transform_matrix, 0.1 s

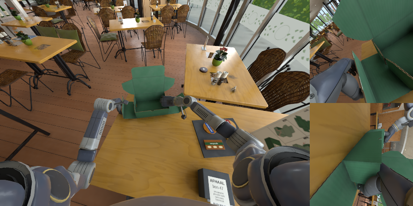R 609 -104 26, 71 6 -70, -8 100 0, 0, tips 12 36 124, 21 48 125, 2 49 124, -12 49 121, -27 54 109. L 550 218 39, 1 -9 -100, -99 -10 -1, 52, tips 15 -14 124, 20 -81 126, 4 -80 125, -12 -81 122, -28 -82 109. Base. Head -3 52. Camera 107 -2 657, 62 -3 -78, -5 -100 0
right matrix: -0.698 -0.083 0.711 0.609 -0.059 0.997 0.059 -0.104 -0.714 -0.001 -0.701 0.026; gripper: 0.000; thumb: 0.012 0.036 0.124; index: 0.021 0.048 0.125; middle: 0.002 0.049 0.124; ring: -0.012 0.049 0.121; little: -0.027 0.054 0.109
left matrix: 0.104 -0.994 0.014 0.550 -0.991 -0.105 -0.087 0.218 0.088 -0.005 -0.996 0.039; gripper: 0.052; thumb: 0.015 -0.014 0.124; index: 0.020 -0.081 0.126; middle: 0.004 -0.080 0.125; ring: -0.012 -0.081 0.122; little: -0.028 -0.082 0.109
base: 0.000 0.000 0.000
head: -0.051 0.900

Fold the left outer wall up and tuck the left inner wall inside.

right matrix: -0.663 -0.094 0.743 0.608 -0.061 0.996 0.071 -0.102 -0.747 0.002 -0.665 0.019; thumb: 0.021 0.080 0.099; index: 0.018 0.024 0.112; middle: 0.005 0.040 0.120; ring: -0.011 0.045 0.119; little: -0.027 0.053 0.109
left matrix: 0.012 -1.000 0.006 0.551 -0.996 -0.012 -0.089 0.204 0.089 -0.005 -0.996 0.064; thumb: 0.015 -0.013 0.124; index: 0.021 -0.080 0.126; ring: -0.012 -0.081 0.121; little: -0.028 -0.083 0.110
head: -0.049 0.899
